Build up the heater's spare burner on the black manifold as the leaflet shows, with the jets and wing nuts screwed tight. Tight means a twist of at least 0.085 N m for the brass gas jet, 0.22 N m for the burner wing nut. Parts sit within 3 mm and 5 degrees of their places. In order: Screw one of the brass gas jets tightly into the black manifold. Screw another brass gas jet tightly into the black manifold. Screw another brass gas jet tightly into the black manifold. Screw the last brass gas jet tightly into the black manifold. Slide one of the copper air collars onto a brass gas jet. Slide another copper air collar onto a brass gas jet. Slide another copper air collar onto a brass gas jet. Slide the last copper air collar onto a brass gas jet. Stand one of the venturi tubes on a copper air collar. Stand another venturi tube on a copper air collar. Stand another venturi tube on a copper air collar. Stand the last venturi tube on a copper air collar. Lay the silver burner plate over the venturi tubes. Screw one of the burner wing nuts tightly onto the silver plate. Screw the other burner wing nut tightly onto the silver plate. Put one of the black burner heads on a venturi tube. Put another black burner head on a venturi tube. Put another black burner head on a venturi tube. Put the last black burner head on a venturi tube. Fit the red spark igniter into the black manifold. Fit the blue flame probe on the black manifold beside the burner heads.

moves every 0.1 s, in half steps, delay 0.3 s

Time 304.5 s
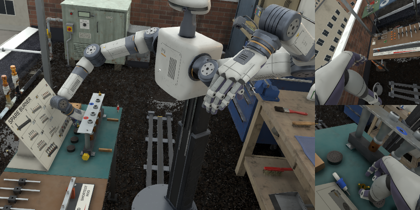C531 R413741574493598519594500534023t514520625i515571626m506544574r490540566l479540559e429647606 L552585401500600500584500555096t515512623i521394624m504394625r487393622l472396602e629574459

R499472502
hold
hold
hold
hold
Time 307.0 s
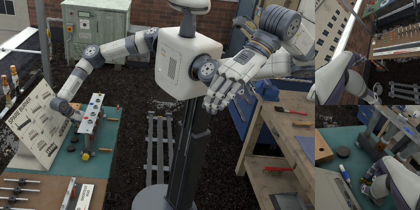C531 R410742573490598518587500550009t515531624i515565625m506543574r490540566l478539559e428647603 L552585401500600500584500555096t515512623i521394624m504394625r487393622l472396602e629574459

hold
Rt499504500i500495500
Rt499503500
Rt500504500
Rt500504500i501493499
hold
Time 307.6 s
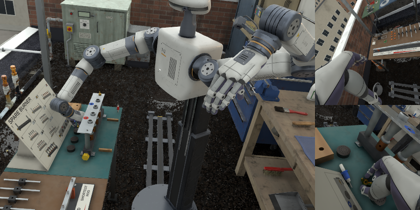C531 R410743574490598518587500550010t515530624i515565626m506543574r490540566l478539560e429648603 L552585401500600500584500555096t515512623i521394624m504394625r487393622l472396602e629574459

Rt500504500i500496500
Rt500503499i500495499m500500499r500500499l501500499
Rt501508497i502490496m500500497r500500497l501500497
R500500500t502513495i503485494
R498480499i502487495m500500497r500500497l501500497
R495456497t501514496m500500497r500500497l501500498
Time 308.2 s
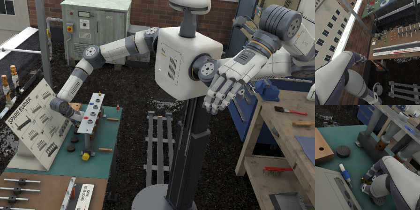C531 R410743573490598518587500550004t515533624i515560626m506543574r490540566l479539560e429648603 L552585401500600500584500555096t515512623i521394624m504394625r487393622l472396602e629574459

R477436480500504500500m500500497r500500497l500500498
R463426460500508500500m500500497r500500497l500500498e485466473
R468424440501512498500e487466458
R480426431501512498500m500500497r500501497l500501498
R501426427500510500500
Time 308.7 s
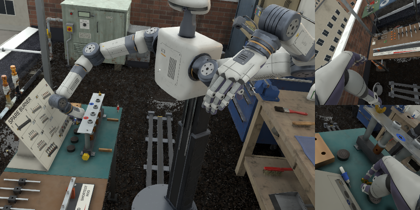C531 R408735572490598518587500549003t515533624i516558625m506544569r490540561l479539555e427644604 L552585401500600500584500555096t515512623i521394624m504394625r487393622l472396602e629574459

R519428428502510501500t502514496m500500497r500501498l500501498
R535432430502508501500
R544438431500506500500m500501498r500501498l500501498e498478476
R554444430500504500500e497474473
R560450428500504500500
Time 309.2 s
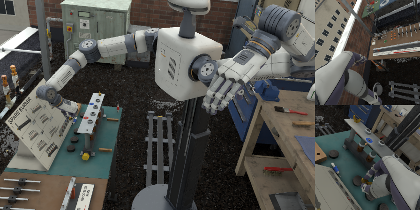C531 R405715554492598519592500540003t515534624i516558625m507544565r490541558l479541553e425636595 L552585401500600500584500555096t515512623i521394624m504394625r487393622l472396602e628574459

R565462427m500500499r499502499
R568472426498502499500
R568488426498504499500
R567498428e514508443
R554506441500502500500e514504448
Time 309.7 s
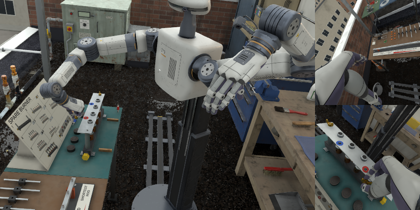C531 R419701536492598520593500536003t515534624i516559625m507545563r490542556l478542551e424632586 L552585401500600500584500555096t515512623i521394624m504394625r487393622l472396602e628574459

R538508457500502500500
R520506477
R507502492
hold
hold
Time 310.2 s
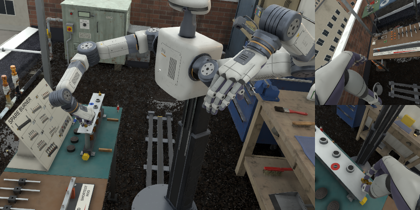C531 R435700519493598520594500534003t515534624i516559625m507545563r490543555l478542551e427633574 L552585401500600500584500555096t515512623i521394624m504394625r487393622l472396602e629574459

hold
hold
R501504503
R501508505
R500514504
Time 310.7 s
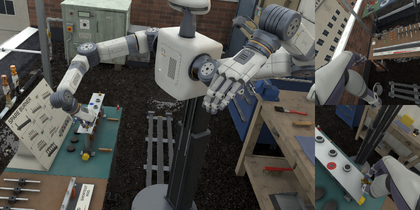C531 R436701518493598519594500534003t515534624i516559625m507545563r490543555l478542551e428634573 L552585401500600500584500555096t515512623i521394624m504394625r487393622l472396602e629574459

R499516502
R501514498
R501510498
R503510499
hold
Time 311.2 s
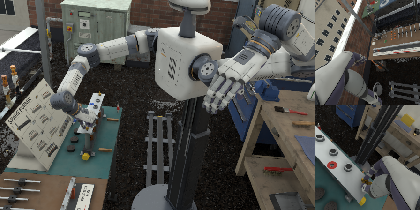C531 R436703519493598519594500534003t515534624i516559625m507545563r490543555l478542551e428635574 L552585401500600500584500555096t515512623i521394624m504394625r487393622l472396602e629574459

R503504499
R503504499500504500500t501514495i502490497
R501504498500516500500
R500504500500530500500
R500504500500538500500
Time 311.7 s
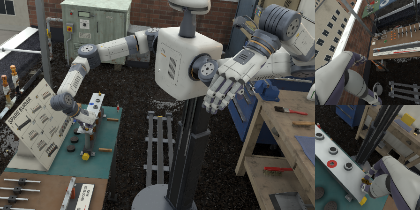C531 R436704519493598519594500534003t516533624i516558625m507545563r490543555l478542551e428636573 L552585401500600500584500555096t515512623i521394624m504394625r487393622l472396602e629574459

R500504500500540500500
R500504500498540499500e492504530
R501504498498540499500
R501502498500540500500
R501502498500540500500
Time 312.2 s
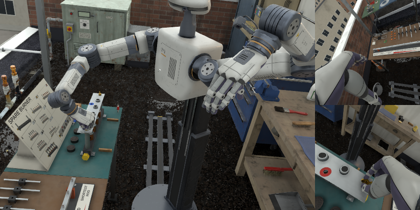C531 R435705519498598521600500506002t515534624i517558625m507545563r490543555l478542551e427637578 L552585402500600500584500555096t515512623i521394624m504394625r487393622l472396602e629574459

R499502497500540500500
R499502497498538499500
R499502497498526499500e496498523
hold
R500498496t503514496
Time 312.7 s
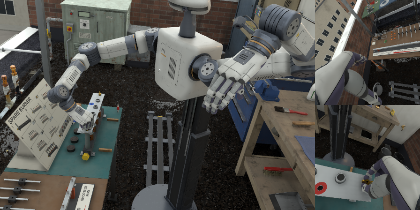C531 R436705519506598520596500471002t515534624i517557625m507545563r490543555l478542551e426638588 L552585402500600500584500555096t515512623i521394624m504394625r487393622l472396602e629574459

R500494496
hold
R499496497500500500500
hold
hold
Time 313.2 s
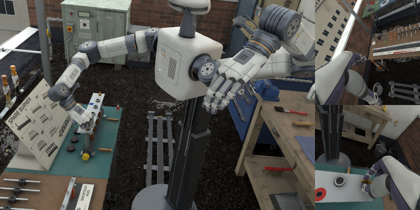C531 R436704519508598519593500464002t516534624i517557625m507545563r490543555l478542551e425637591 L552585401500600500584500555096t515512623i521394624m504394625r487393622l472396602e628574459

R501496498494500503500t502510496i500492497
R501494498485500505500t501504499i500497499
R501494498480500507500t500499500i500501500
R499492497480500507500t500497500i501503500
R498494499482500508500t500496500i500505500
R498496499484500507500t499491500i499511500m500499505r500498504l500499504
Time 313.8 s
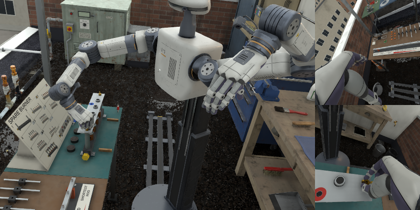C531 R436704519506599515593500464003t516534624i516558625m507545563r490543555l478542551e425637593 L552585401500600500584500555096t515512623i521394624m504394625r487393622l472396602e628574459

R494498499488500505500t499493500m500498507l500499503
R489496496i499506500m500498507r500498507l501498505
R482498492500502500500i499501500m500500506r500500504l500500503
R475500488501504498500r500500502l500501503
R470500492500504500500m499501503r500500502l500500502
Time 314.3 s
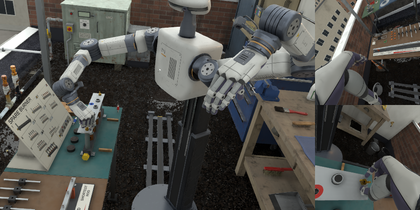C531 R435703518500600500593500464016t515525624i516569625m507543567r490541559l478541553e425638601 L552585401500600500584500555096t515512623i521394624m504394625r487393622l472396602e629574459

R471500502500504500500r500500502
R472500516500504500500m500500501r500500502
R478502526500506500500r500500502l501500501
R488502532i500495499e498490531
R502502533502504501500i501494499l501500501
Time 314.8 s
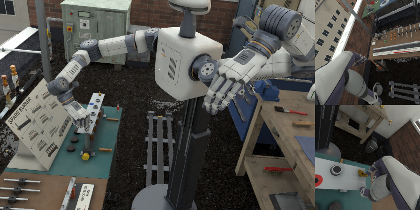C531 R429703517500600500592500462019t515524624i515573626m506543574r490541564l478540558e425638599 L552585401500600500584500555096t515512623i521394624m504394625r487393622l472396602e629574459

R514502531502504501500i501493499r500499501l500499501
R526502527500504500500i501495500
R532502516500502500500i501495500
R536502505501502498500
R534502489501504498500i500502501
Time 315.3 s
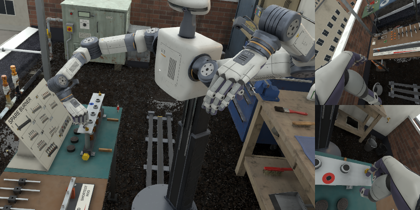C531 R427703523500600500590500457018t515524624i514571625m507543574r490541566l479540559e425636606 L552585401500600500584500555096t515512623i521394624m504394625r487393622l472396602e628574459

R525502477500504500500i500505501
R512502468500504500500i500507501
R500502468i499508501
R486500471500504500500i499508501
R476500477499504502500
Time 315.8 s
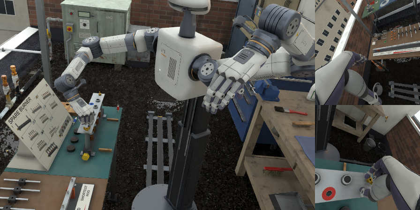C531 R434703523500600500589500454014t515524624i516563625m507543574r490540566l478539560e425637608 L552585402500600500584500555096t515512623i521394624m504394625r487393622l472396602e628574459

R469500489499504502500i499504500
R467500502500504500500
R471500514500506500500i499498499e498490511
R477500524500506500500i499495499
R489500531i500493499
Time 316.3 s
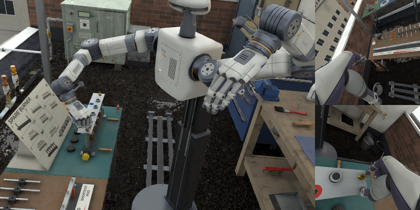C531 R431703517500600500587500452020t515524624i515574626m507543574r490540566l478539560e425638603 L552585401500600500584500555096t515512623i521394624m504394625r487393622l472396602e628574459

R501502535500504500500i501492499
R514502531500504500500i501491499
R527502529503504499500i501491500
R535502520i501494500
R537502508500502500500
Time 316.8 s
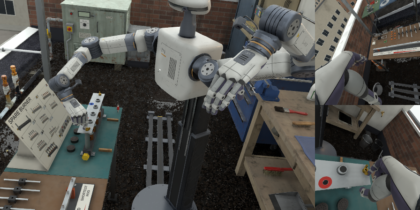C531 R426703522499600499585500447020t515524624i514575625m507543574r490540566l478539560e425636608 L552585401500600500584500555096t515512623i521394624m504394625r487393622l472396602e629574459

R533502491500502500500i500502500
R525502477501504498500i500505501
R513502469i500506501
R501502466500504500500i499508501
R487500470500504500500i499507501
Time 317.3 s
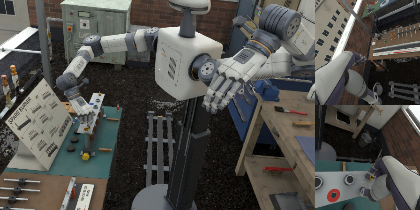C531 R433703525499600500583500444014t515524624i516563624m507543574r490540566l478539560e426637613 L552585402500600500584500554096t515512623i521394624m504394625r487393622l472396602e628574459

R478498478500506500500i499507501
R472498489e497492489
R468500500499504502500i499502500
R470502513499504502500i499498500
R476502526500506500500i499496499
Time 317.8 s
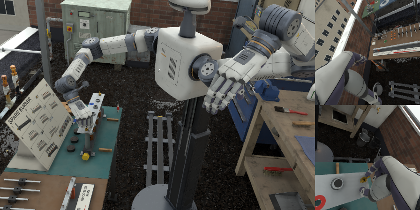C531 R433703518500600500581500441018t515524624i516571626m507543574r490540566l478539560e425638607 L552585401500600500584500555096t515512623i521394624m504394625r487393622l472396602e629574459

R487502531i500494499
R499502534500504500500i501492499
R512502532500504500500i501492499
R525502528503504499500i502492499
R534500517i501494500
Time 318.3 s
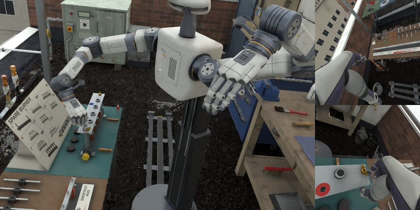C531 R427703521500600500579500438021t515524624i514576626m507543574r490540566l478539560e425637610 L552585401500600500584500555096t515512623i521394624m504394625r487393622l472396602e629574459

R538500506500502500500i501496500
R535502490500502500500
R528502479500504500500i500503501
R515502470500504500500i500506501
R504502465500504500500i500507501e494498474
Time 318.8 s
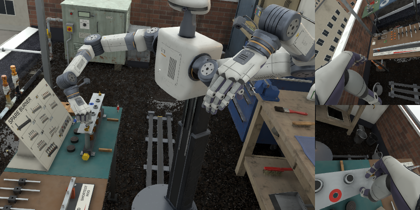C531 R432703526500600500576500435015t515524624i515564625m507543574r490540566l478539560e426636616 L552585402500600500584500554096t515512623i521394624m504394625r487393622l472396602e629574459

R490502469500504500500i499508501
R479500476500504500500i499507501
R472498489500504500500i498506501
R469500498500504500500
R469500510500504500500
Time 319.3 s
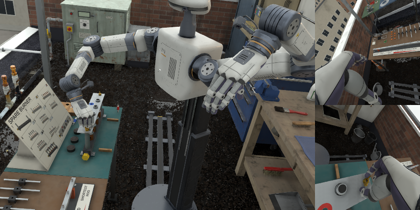C531 R435704520500600500574500433016t515524624i516567625m507543574r490540566l478539560e426637612 L552585401500600500584500555096t515512623i521394624m504394625r487393622l472396602e629574459

R476502521500504500500i499498499
R485500530500506500500i500495499
R497500533500506500500i500493499
R512500532500504500500i501492499
R524502527500504500500i502491499
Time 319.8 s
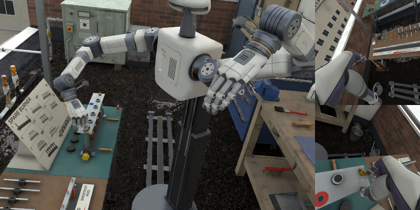C531 R428703520500600500572500430021t515524624i514576626m507543574r490540566l478539560e426637611 L552585401500600500584500555096t515512623i521394624m504394625r487393622l472396602e629574459

R535502520i502492499
R537502508501502498500
R536502493501502498500i501498500e498496496
R530502480500504500500
R517502471500504500500i500504501
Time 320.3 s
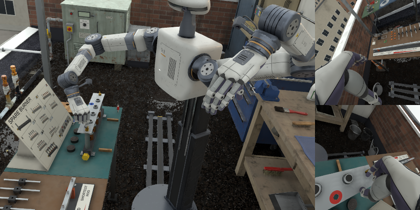C531 R430703526499600500568500427017t515524624i515568625m507543574r490540566l478539560e427636619 L551585401500600500584500555096t515512623i521394624m504394625r487393622l472396602e629574459

R505502468500504500500i499506501
R490502469500504500500i499508501
R480500475500504500500i498508501
R471498486500504500500i498507501
R469498494499504502500
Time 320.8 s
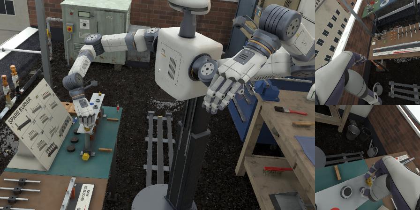C531 R436704522500600500566500424015t515524624i516564624m507543574r490540566l478539560e426636616 L552585401500600500584500554096t515512623i521394624m504394625r487393622l472396602e628574459

R481500496499504502500
R498502496500504500500
R521506500i500497500
R535508504500502500500i500496500
R528504504
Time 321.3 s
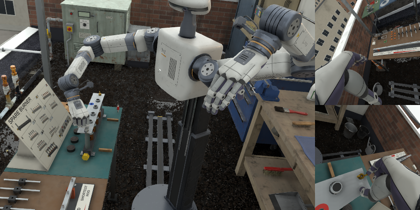C531 R431703518500600500563500422020t515524624i514575626m507543574r490540566l478539560e426637613 L552585401500600500584500555096t515512623i521394624m504394625r487393622l472396602e628574459

Ri501498499
hold
Ri500499500
hold
hold
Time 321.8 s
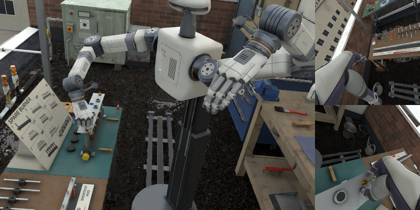C531 R436704519500600500562500421018t515524624i515570626m507543574r490540566l478539560e426637614 L552585401500600500584500555096t515512623i521394624m504394625r487393622l472396602e628574459

Rt500504500i500494500
hold
Rt500504500i500494500
Rt500504500i501494500
Ri501494500
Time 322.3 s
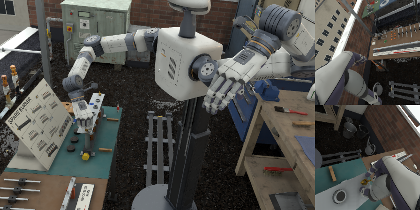C531 R436704519500600500562500421015t515525624i515567626m507543574r490540566l478539560e426637614 L552585401500600500584500555096t515512623i521394624m504394625r487393622l472396602e628574459

Rt500504500i501494500
Rt500504500i500499499
Rt500504500i500499499
Rt500501500i500496499
Rt500505498i501490498m500500499r500500499l501500499
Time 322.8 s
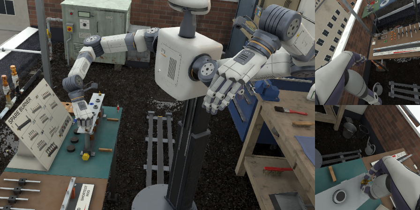C531 R436705518500600500562500421006t515531624i516560626m507543574r490540566l478539560e426637614 L552585401500600500584500555096t515512623i521394624m504394625r487393622l472396602e628574459

Rt501510497i503485496m500500497r500500497l501500497
Rt501513496i503483494
R500502500500508500500m500500497r500500497l501500497
R499502502500522500500t501514496m500500497r500500497l501501497e499486513
R499500502500534500500m500500497r500500497
R497500501502538501500m500500497r500500497l500500498
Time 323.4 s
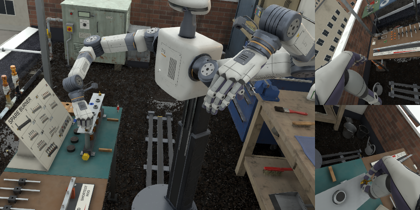C531 R436704518500600500562500421003t515533624i517558626m507543572r490540564l479539557e426637614 L552585401500600500584500555096t515512623i521394624m504394625r487393622l472396602e628574459

R497502501500538500500t502513496m500500497r500501497l500500498
R497502501500538500500
R497502501500538500500t504513496m500500497r500501498l500501498
R496502502500538500500
R496502502500538500500t506513496m500501497r500501498l500501499
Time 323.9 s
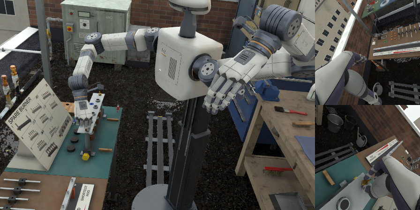C531 R436705518500600500538500408003t513533624i516558626m507544567r490540559l479540553e426634618 L552585401500600500584500555096t515512623i521394624m504394625r487393622l472396602e629574459

R496502502500538500500
R497502501500540500500
R499502502500540500500i502485495r499501499l500501499
R501502503500538500500
R501502503500538500500
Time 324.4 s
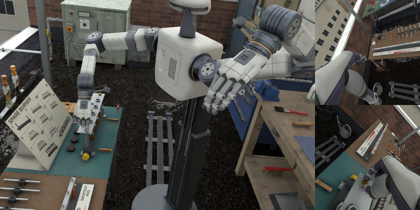C531 R436705518500600500505500400003t513533624i516558626m507545563r490541557l478541551e427635621 L552585401500600500584500555096t515512623i521394624m504394625r487393622l472396602e629574459

R499500502502538501500t508513496r500501500
R499502502502538501500e504518493
R501502503500540500500
R501500503500540500500
R501500503500534500500
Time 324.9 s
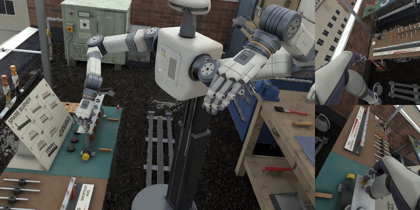C531 R435704518500600500471500404003t512533624i517558626m507545563r490542556l478542551e429640622 L552585401500600500584500555096t515512623i521394624m504394625r487393622l472396602e629574459

R499500502500524500500t510514496
R501500503500516500500
R501500503501514498500
R501502503503514499500
R501502503502514501500
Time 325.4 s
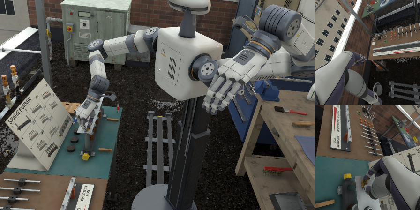C531 R435705518500600499444499417003t511533624i517558626m507545563r490543556l478542551e430645620 L552585401500600500584500555096t515512623i521394624m504394625r487393622l472396602e629574459

R501500503500518500500
R501500503501528498500e499512481
R501502503501532498500
R501500503502524501500
R501500503502516501500
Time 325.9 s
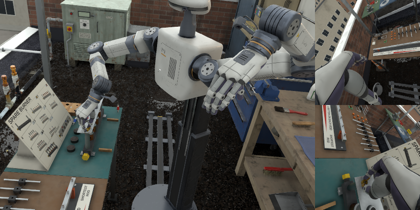C531 R435704518500600499434499425003t511533624i517558626m507545563r490543556l478542551e431647618 L552585401500600500584500555096t515512623i521394624m504394625r487393622l472396602e629574459

R500502504502514501500
R500500504501514498500
R500500504501514498500
R501502503502514501500
R500502504502516501500
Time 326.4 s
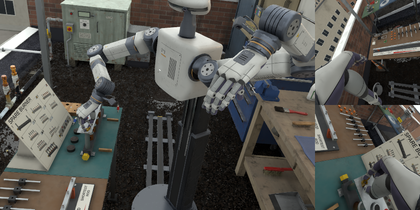C531 R435705518500600499421499439003t510533623i517558626m507545563r490543556l478542551e431650614 L552585401500600500584500555096t515512623i521394624m504394625r487393622l472396602e628574459

R500500504503516499500
R500500504503514499500
R500502504501514498500
R500500504500516500500
R500500504502516501500
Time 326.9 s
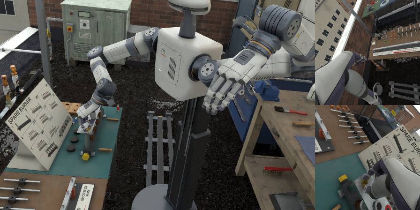C531 R435704518500600500414500448003t509533623i518558626m507545563r490543556l478542551e432652612 L552585401500600500584500555096t515512623i521394624m504394625r487393622l472396602e628574459

R500502504503514499500
R500502504503514499500e499500486
R501500505503514499500
R501500505503516499500
R499500502500500500500
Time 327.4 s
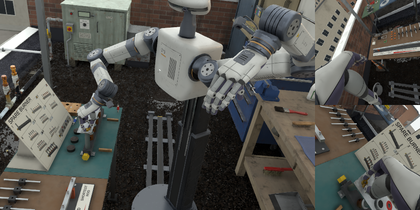C531 R435705518500600499409499458002t508533623i518557626m507545563r490543556l478542551e432654609 L552585401500600500584500555096t515512623i521394624m504394625r487393622l472396602e628574459

hold
hold
R501500503
hold
hold
